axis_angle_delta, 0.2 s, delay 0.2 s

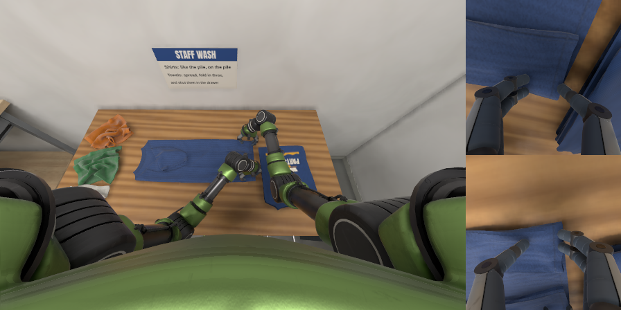R 597 -91 847, 0 -1 -100, -8 -100 1, 45, tips 0 -31 146, 12 31 147, -12 30 147. L 380 -92 848, 0 -4 -100, 21 -98 3, 44, tips 0 31 146, 12 -30 147, -12 -30 147. Base. Head 0 63. Camera 97 -1 1663, 45 0 -89, 0 -100 0

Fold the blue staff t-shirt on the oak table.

right position: 0.0 -0.1 -1.0; rotation: 0.08 -0.91 -0.40 0.1; gripper: 4.5; thumb: 0.0 0.0 0.0; index: 0.0 0.0 0.0; middle: 0.0 0.0 0.0
left position: -0.1 -0.1 -0.9; rotation: -0.71 -0.70 -0.07 0.1; thumb: 0.0 0.0 0.0; index: 0.0 -0.1 0.0; middle: 0.0 0.1 0.0
base: 0.0 0.0 0.0
